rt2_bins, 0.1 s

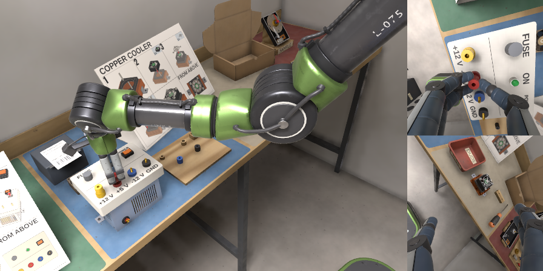R 491 -80 217, 57 14 -81, 80 -30 51, 126, tips 0 -75 146, 12 74 147, -12 74 147. L 538 614 147, -6 1 -100, 99 -13 -6, 6, tips 0 13 145, 12 -11 146, -12 -9 146. Base. Camera -64 722 703, 66 -41 -63, -57 -82 -7

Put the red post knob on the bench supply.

0 128 128 128 128 128 128 0 128 128 128 128 128 128 128 128 128 128 128 128 128 128 93 255 128 128 128 128 128 128 128 128 128 128 128 128
